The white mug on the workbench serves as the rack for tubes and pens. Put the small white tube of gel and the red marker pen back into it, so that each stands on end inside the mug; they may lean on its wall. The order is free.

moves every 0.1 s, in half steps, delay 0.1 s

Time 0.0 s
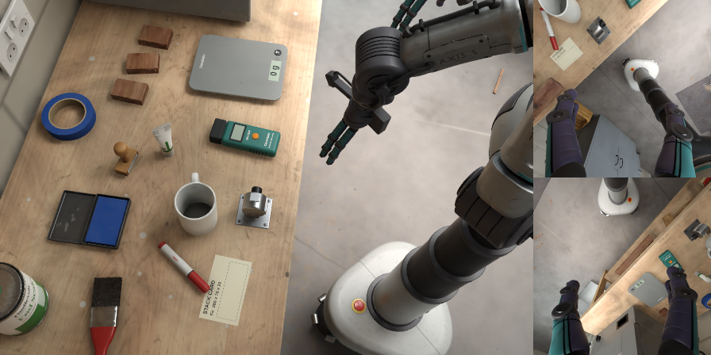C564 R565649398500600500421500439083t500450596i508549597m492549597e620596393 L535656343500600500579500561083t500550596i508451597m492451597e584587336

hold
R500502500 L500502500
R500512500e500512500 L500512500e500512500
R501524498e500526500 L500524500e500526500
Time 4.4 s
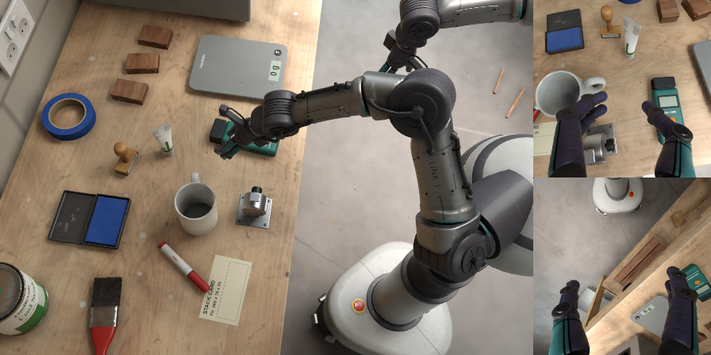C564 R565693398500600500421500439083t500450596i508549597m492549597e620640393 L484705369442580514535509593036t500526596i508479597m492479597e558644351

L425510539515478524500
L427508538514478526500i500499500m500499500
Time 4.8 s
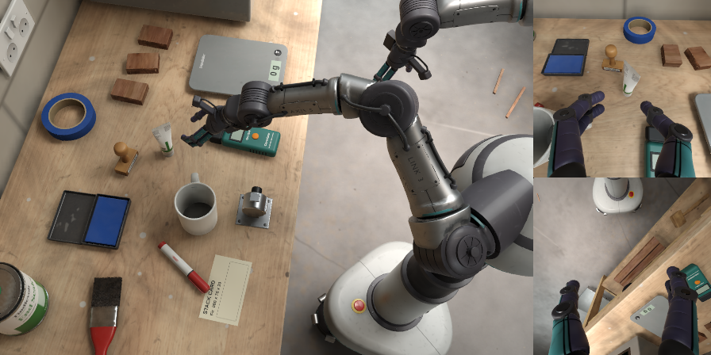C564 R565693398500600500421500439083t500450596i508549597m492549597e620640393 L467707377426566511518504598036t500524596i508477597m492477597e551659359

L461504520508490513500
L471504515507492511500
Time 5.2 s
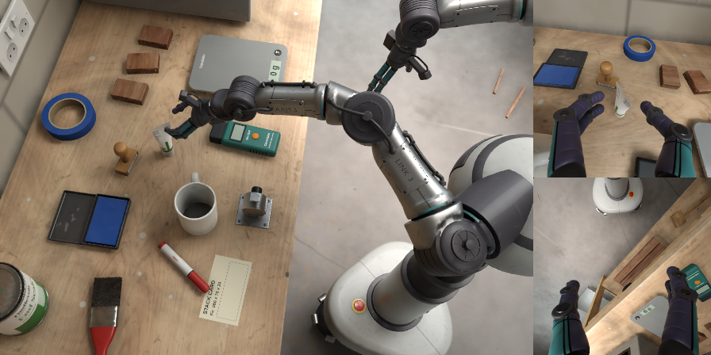C564 R565693398500600500421500439083t500450596i508549597m492549597e620640393 L460708381420559508510500599036t500524596i508477597m492477597e546671361

hold
hold
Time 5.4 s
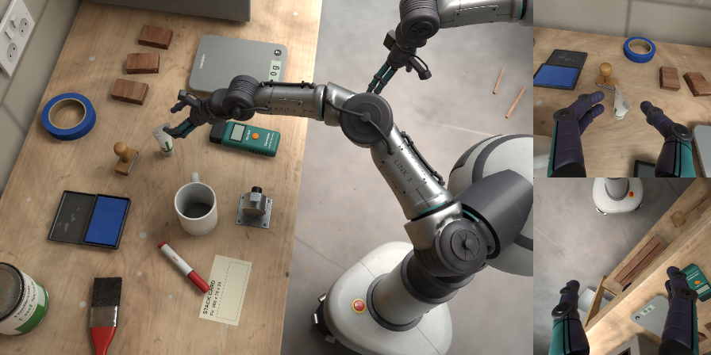C564 R565693398500600500421500439083t500450596i508549597m492549597e620640393 L459708381420559508510500600036t500524596i508477597m492477597e546672361

L495508502
L489520502497502501500
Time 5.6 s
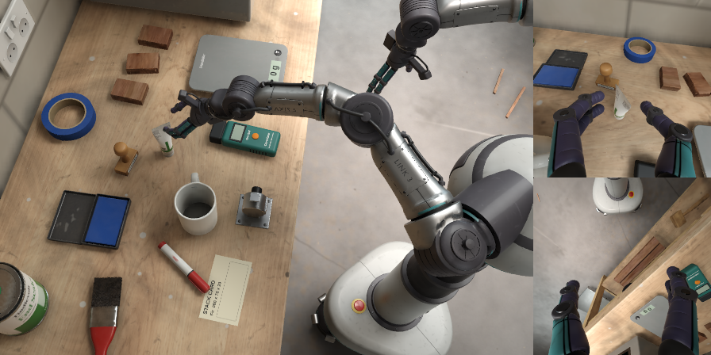C564 R565693398500600500421500439083t500450596i508549597m492549597e620640393 L459708381420559508510499600036t500524596i508477597m492477597e546672361

L480534503
L473540503t500498500i500502500m500502500
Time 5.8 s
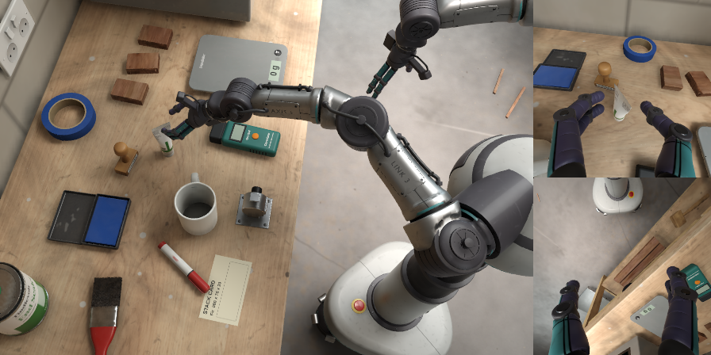C564 R565693398500600500421500439083t500450596i508549597m492549597e620640393 L458711382419559508511501599036t500524596i508477597m492477597e545675360

L478536503t500495500i500505500m500505500
L485526501
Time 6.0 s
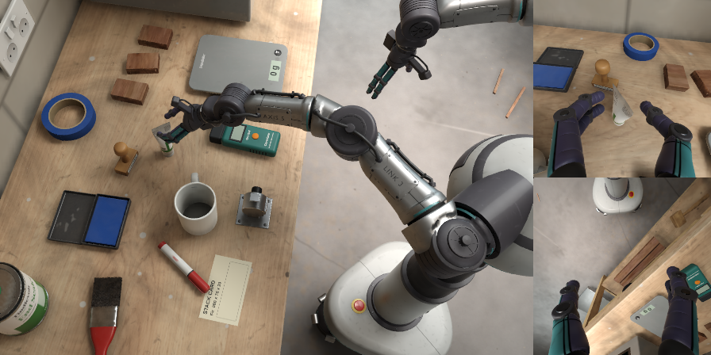C564 R565693398500600500421500439083t500450596i508549597m492549597e620640393 L455715382419559508511501599034t500523596i508478597m492478597e541680359

L494514500t500495500i500505500m500505500
Lt500496500i500505500m500505500
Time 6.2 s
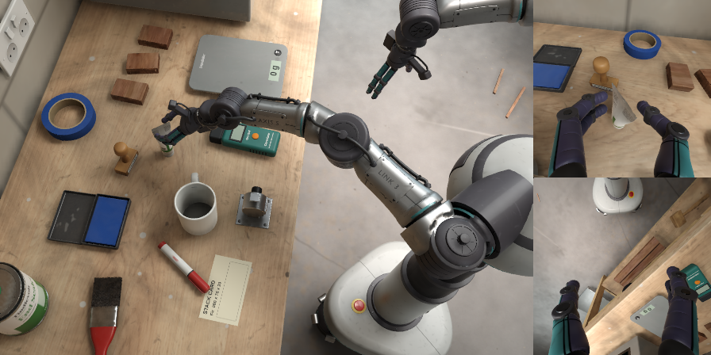C564 R565693398500600500421500439083t500450596i508549597m492549597e620640393 L453718382419559508511501599028t500520596i508481597m492481597e539683357

L500500500t500495500i500505500m500505500
Lt500496500i500505500m500505500
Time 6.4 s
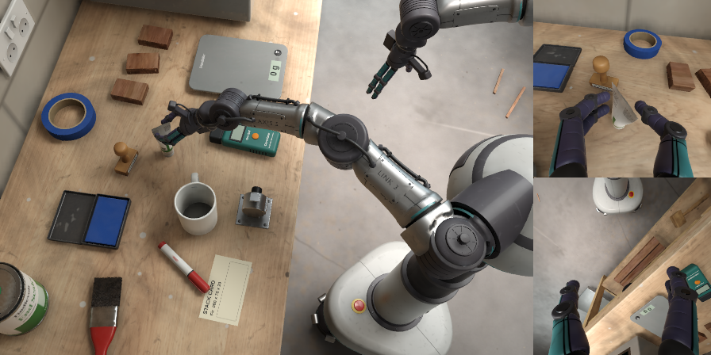C564 R565693398500600500421500439083t500450596i508549597m492549597e620640393 L453718382419559508511501599023t500518596i508483597m492483597e538684357

Lt500496500i500505500m500505500
Lt500496500i500505500m500505500
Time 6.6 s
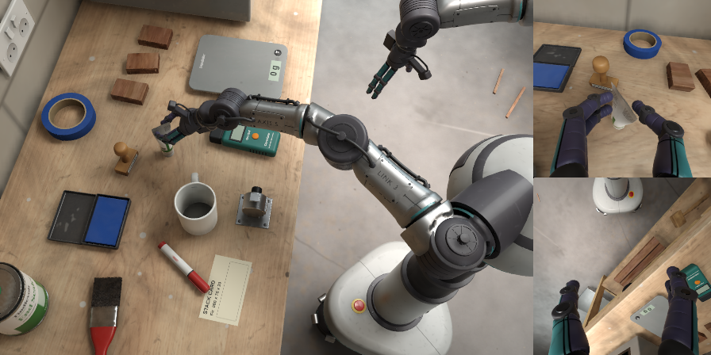C564 R565693398500600500421500439083t500450596i508549597m492549597e620640393 L453718382419559508511501599018t500515596i508486597m492486597e538684357

Lt500496500i500505500m500505500
Lt500496500i500505500m500505500
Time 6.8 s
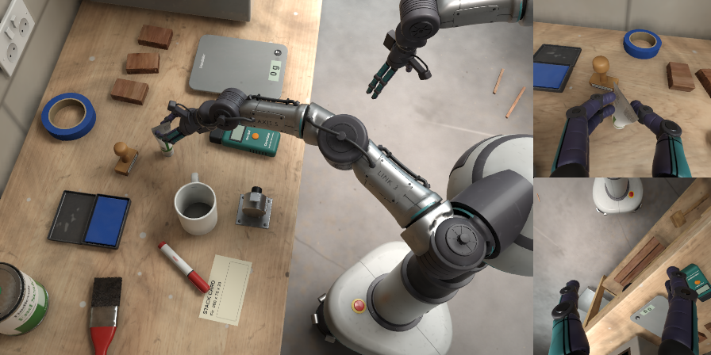C564 R565693398500600500421500439083t500450596i508549597m492549597e620640393 L453718382419559508511501599013t500513596i508489597m492489597e538684357

Lt500496500i500505500m500505500
Lt500495500i500506500m500505500
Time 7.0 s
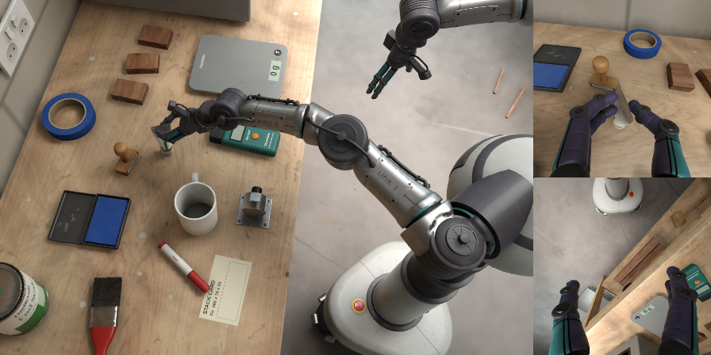C564 R565693398500600500421500439083t500450596i508549597m492549597e620640393 L453718382419559508511501599008t500511596i508491597m492492597e538684357

Lt500499500i500506500m500506500
Lt500497498i500504498m500503498
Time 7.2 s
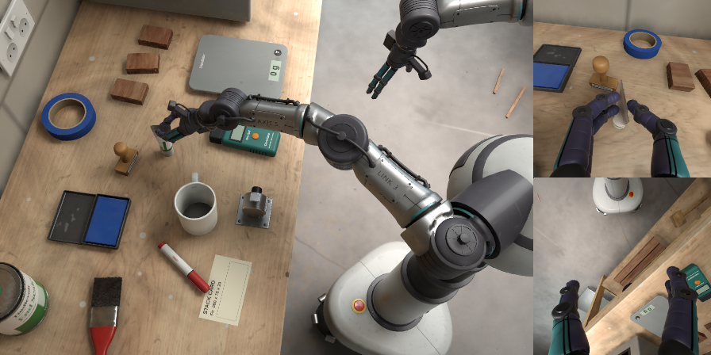C564 R565693398500600500421500439083t500450596i508549597m492549597e620640393 L453718382419559508511501599006t500510596i508493598m492493597e538684357

Lt500490495i500508496m500507496
Lt500483492i500510494m500511494
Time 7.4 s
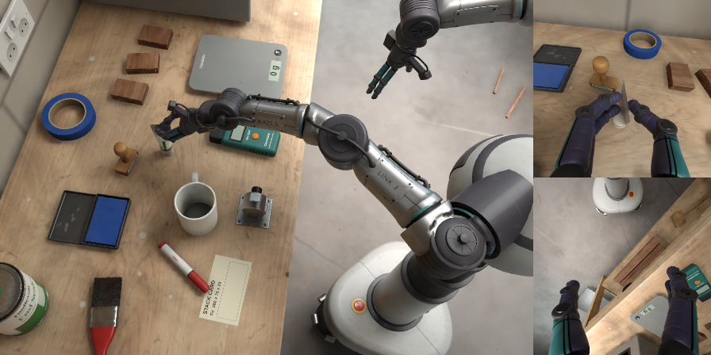C564 R565693398500600500421500439083t500450596i508549597m492549597e620640393 L453718382419559508511501599005t500511596i508494597m492494597e538684357

L500498500t500483491i500511494m500512494
L501488498t500484492
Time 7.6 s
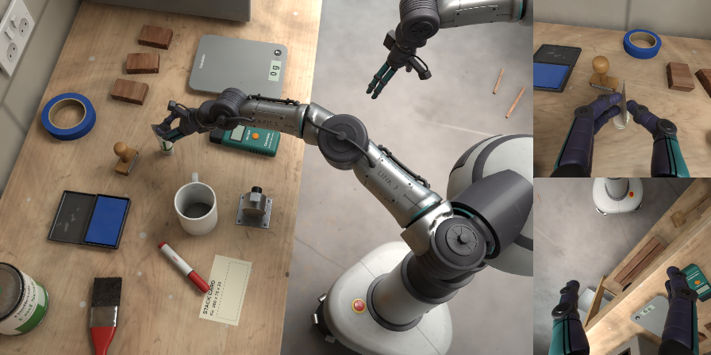C564 R565693398500600500421500439083t500450596i508549597m492549597e620640393 L453718382419559508511501599003t500509595i508494597m492494597e538684357

L501472496500502500500t500485492i500512494m500513493
L506452483500508500500
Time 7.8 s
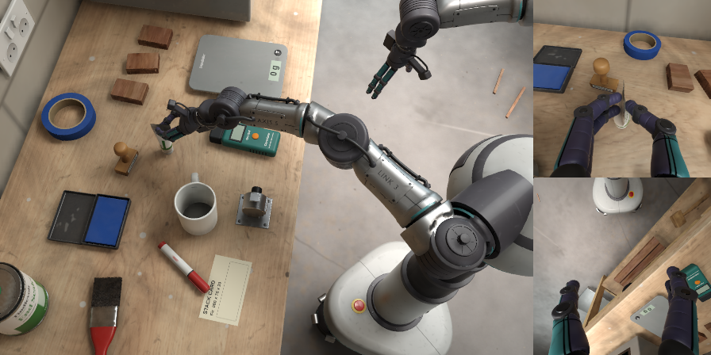C564 R565693398500600500421500439083t500450596i508549597m492549597e620640393 L453716382419559508511501599003t500508595i508494597m492494597e538683357

L510436465500516500500
L518430443497524501500
